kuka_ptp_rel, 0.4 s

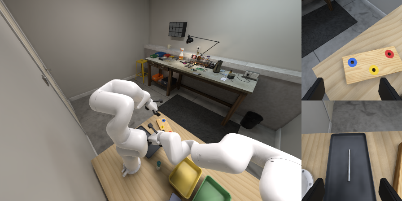R joints 62 26 12 120 2 -9 -10, 249 296 143, 14 67 -73, 98 -21 0, 89. L joints -28 -8 6 143 56 46 -111, 486 394 166, 41 -46 -79, -75 -66 0, 89. Camera -91 51 821, 63 46 -62, 59 -81 0

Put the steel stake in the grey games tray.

END
